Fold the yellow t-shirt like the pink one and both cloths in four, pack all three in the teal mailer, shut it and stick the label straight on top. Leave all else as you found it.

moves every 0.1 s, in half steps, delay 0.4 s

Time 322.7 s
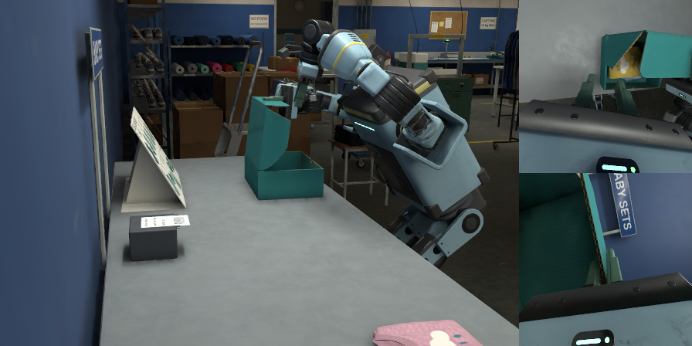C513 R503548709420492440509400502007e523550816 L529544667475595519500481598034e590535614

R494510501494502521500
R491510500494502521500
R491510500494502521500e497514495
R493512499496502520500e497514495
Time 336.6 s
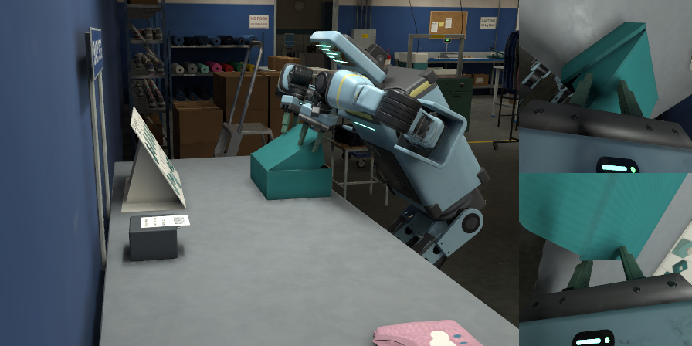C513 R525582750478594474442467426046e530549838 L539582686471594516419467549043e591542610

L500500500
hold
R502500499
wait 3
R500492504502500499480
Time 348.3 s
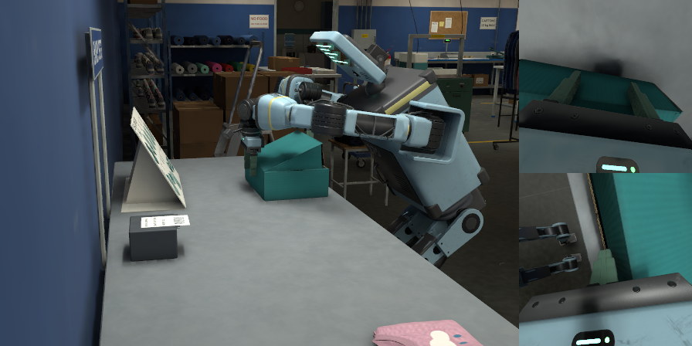C513 R543595735497592461403487478000e528549832 L493608712498600507477492597080e551555657

R500506500
R500510500
R500512500
R500508500
R500504500
hold
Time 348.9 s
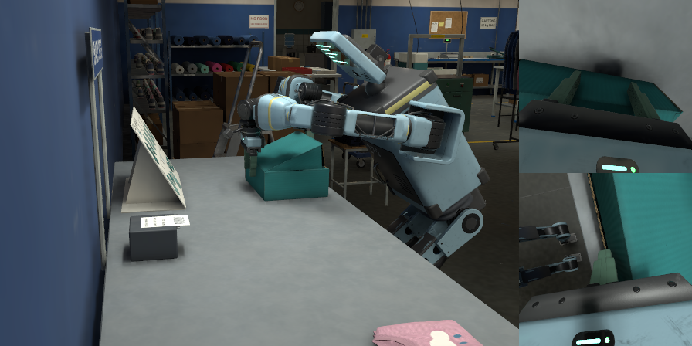C513 R544596736497592461403488478000e528550832 L493608712498600507477492597080e551555657

hold
L497490499
L496478497
L496464497498502501500
L496458497
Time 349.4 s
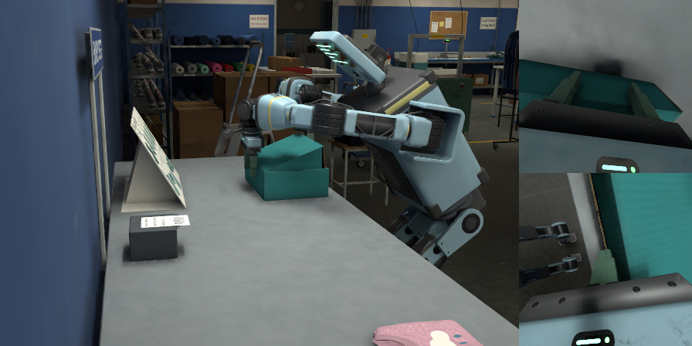C513 R544597736497592461403487478000e527551832 L493608712498600507477492597080e551555657

L499452494499502498500
L506448490
L519452489501500497500
L531456485500500496500
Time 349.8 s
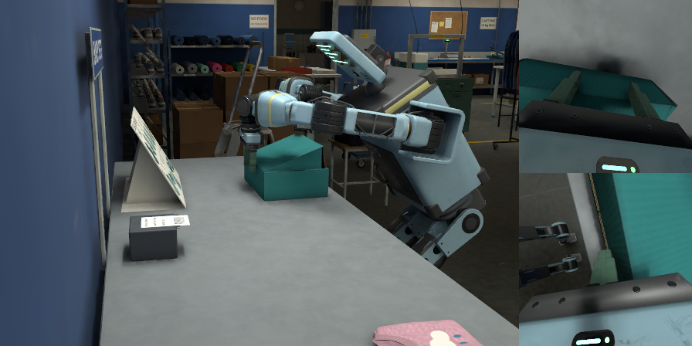C513 R544597736497592461403487478000e527551832 L492604711498600507478493597080e552553658

L539464485500500496500
L545470487500500496500
L549476491500500496500
L553480494498500496500
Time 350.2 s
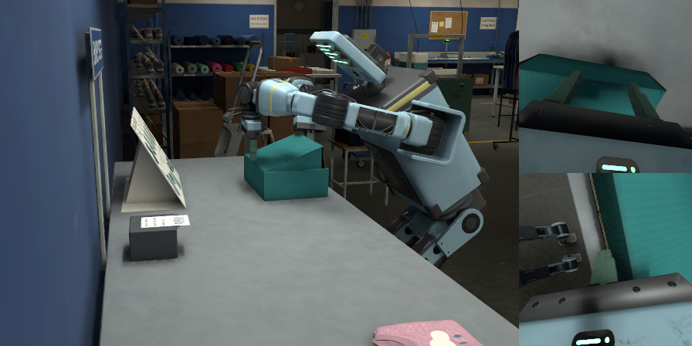C513 R544597736497592461403487478000e527551832 L494593709499600507478493597080e553548657

L555484498496500497500
L555486502496500497500
L555490502496500497500
L556492501496500497500
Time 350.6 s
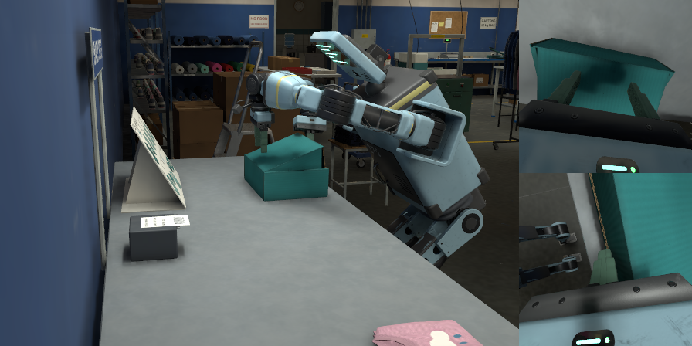C513 R544598736497592461403487478000e527551832 L503586707502600507478494597080e556544650

L556498501498500496500
L555504502
L550510502499500498500
L541514502
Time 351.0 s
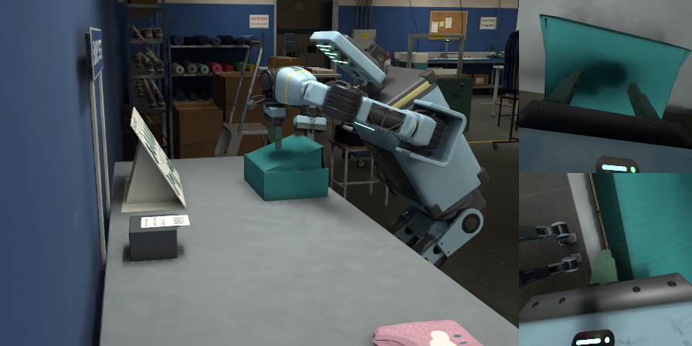C513 R544598736497592461403487478000e527551832 L515583707503600504478497598080e560541645

L526520503
L514522502
L505514502
hold
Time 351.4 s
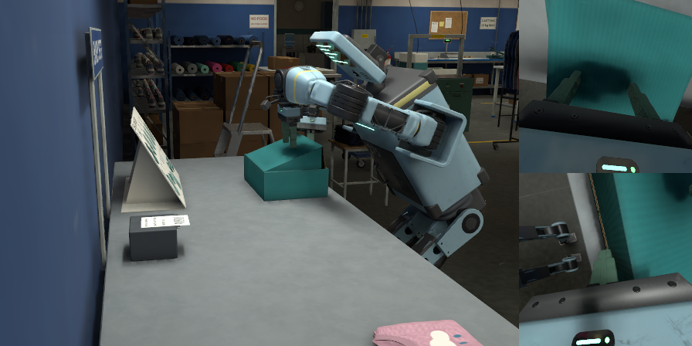C513 R544598736497592461403487478000e527551832 L527584707504600503478499598080e562541640

L500504500
hold
hold
R506492504501500497525 L500502500
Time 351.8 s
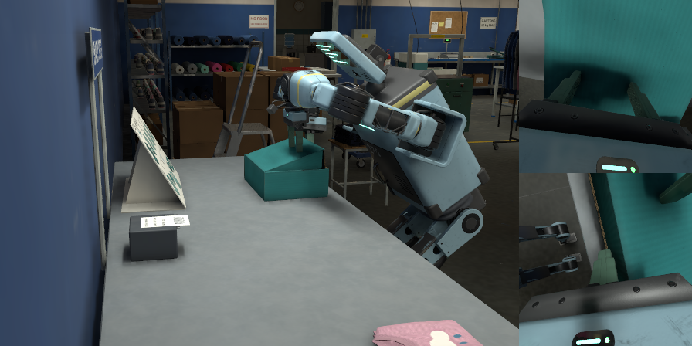C513 R544598736497592461403487478000e527551832 L531587707504600502478499598080e563542638

R513482509500500496500
R516472519500500496500
R511466528501500493500
R505464538503500492500
R498466546503500492500
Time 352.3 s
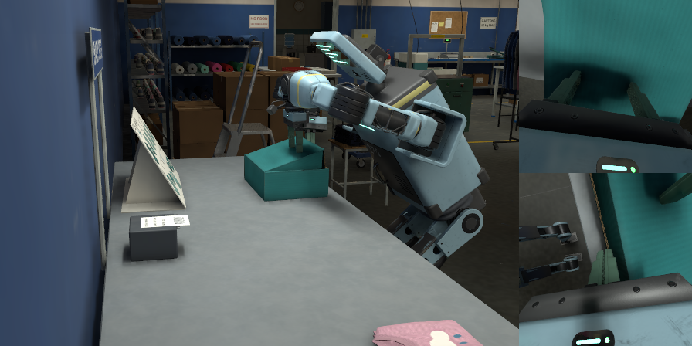C513 R545596736498592462403489478009e527550832 L531587707505600503478499598080e563542638

R494468552501500493500e530498552
R493474555501500493500e534500555
R491478555503504492500 Le503492501
R487480555503508492500
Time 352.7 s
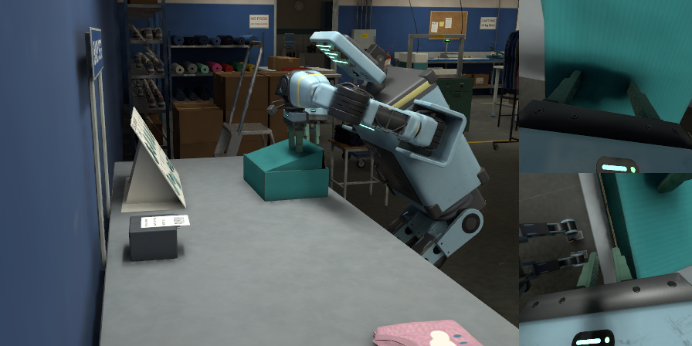C513 R547589743503593462403494478025e530549838 L531587707505600503478498598080e563542638

R483480555502514490500
R478482555501522488500
R475486553500524491500
R471488550500524491500
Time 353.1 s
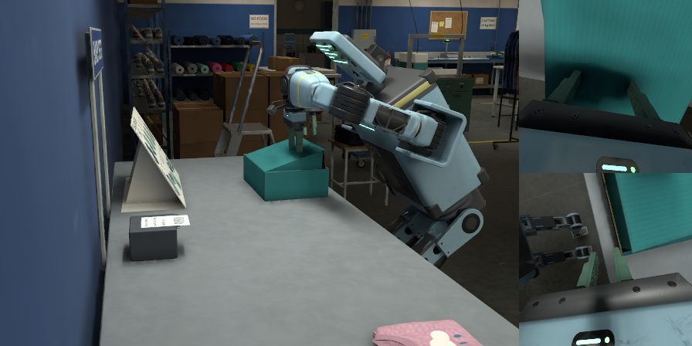C513 R545583755508593463402500480025e537549849 L531587707505600503478498598080e563541638

R471490545500522491500
R473492540500518491500
R477496531501514493500
R482498522500510496500
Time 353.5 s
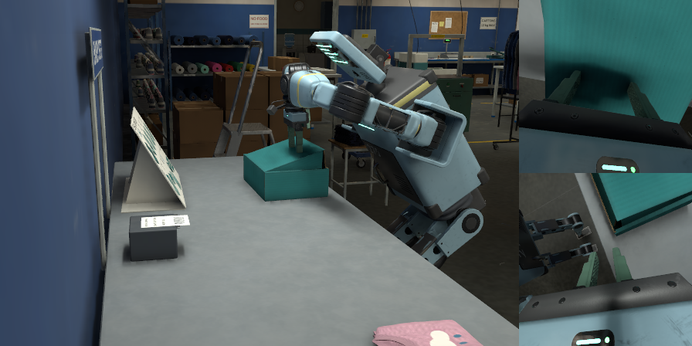C513 R540580767509592461400507495025e545552860 L531587707505600503478498598080e563541638

R491500513501506497500
hold
hold
hold
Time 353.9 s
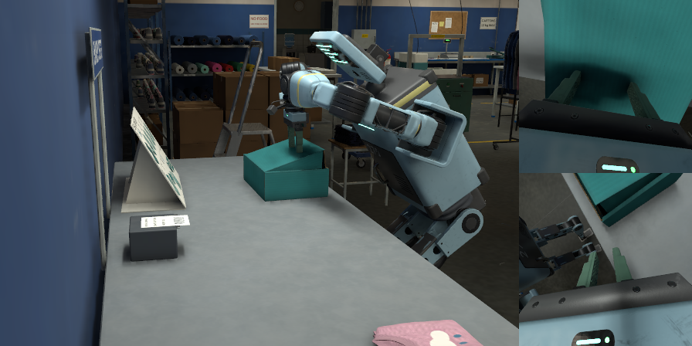C513 R535578775509591460401513508025e551555866 L531587707505600503478499598080e563541638

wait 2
L500504500
L502506499
L503510501
L503512501
L503512501
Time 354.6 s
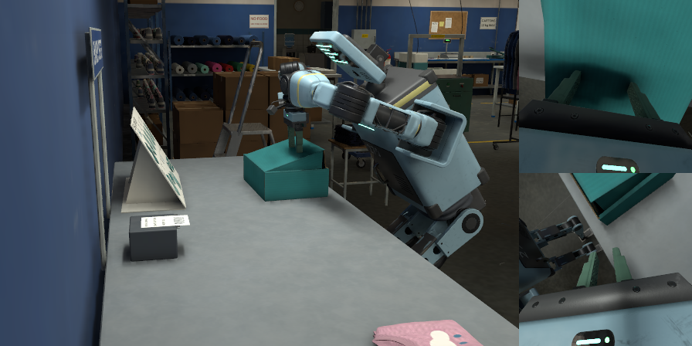C513 R534578776509591460402514510025e552555866 L531587707505600503478499598080e563541638

L503514501
L503514501
L503512501
L503512501
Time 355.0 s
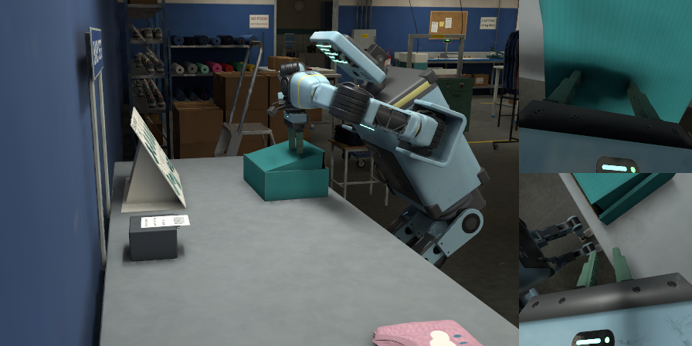C513 R534578776509591460401514510025e552555866 L531589708505600503478498598080e563542638

L503512501
L503512501
L503512501
L503512501
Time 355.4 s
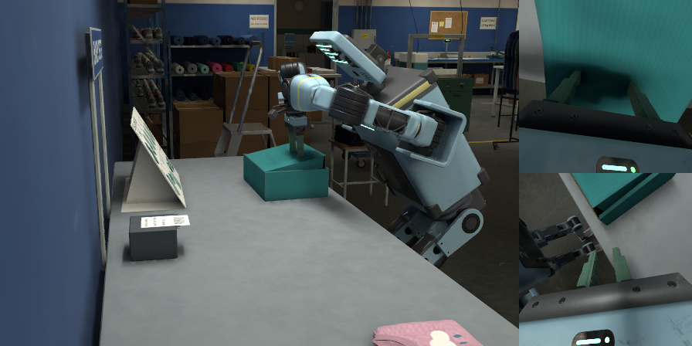C513 R534578776509591460401514510025e552555866 L532591708505600503478499598080e563543638

L502512499
L502514499
L502514499
L500512500
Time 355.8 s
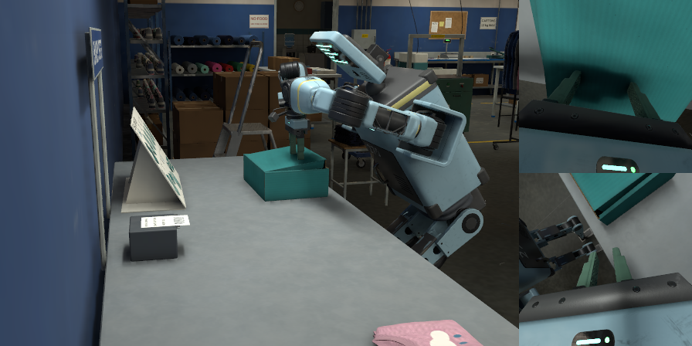C513 R534578776509591460401514510025e552555866 L532593708505600502478499598080e563544637

L500512500
L500512500
L500512500
L500512500
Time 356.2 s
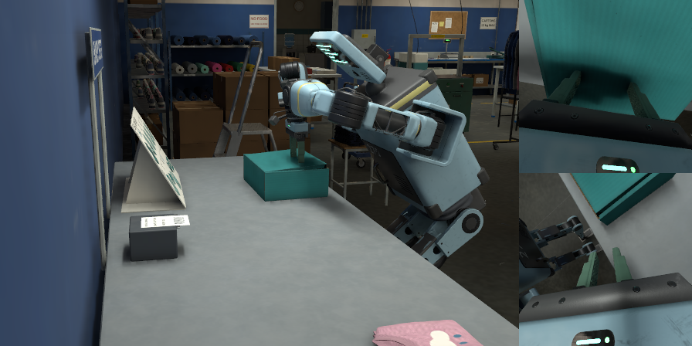C513 R534578776509591460401514510025e552555866 L533596708505600502478499598080e562545637

L500512500
L500512500
L500510500
hold
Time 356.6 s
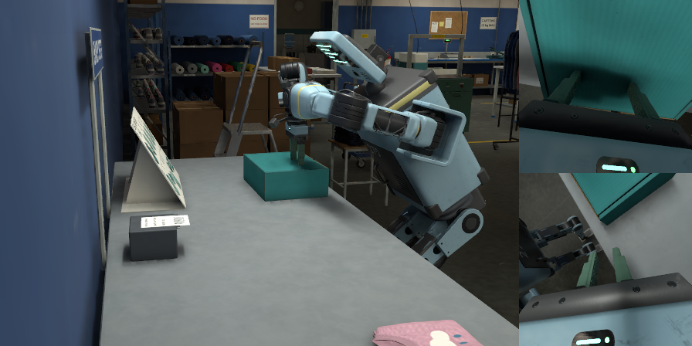C513 R534578776509591460401514510025e552555866 L533598708505600502478499598080e562546637

L500500500500500500500
L500500500502500499500
hold
hold
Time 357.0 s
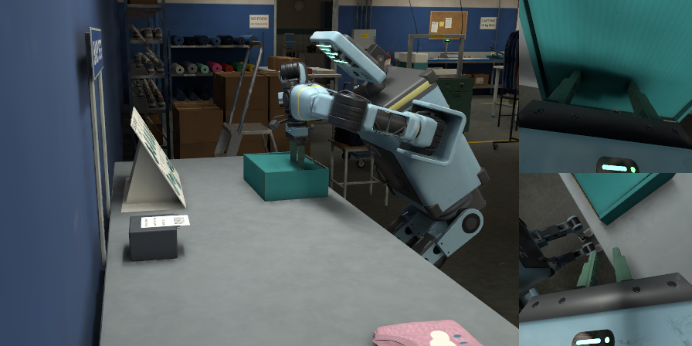C513 R534578776509591460401514510025e552555866 L533600708504600502478499598080e562547637

hold
hold
L502478499
L500456500
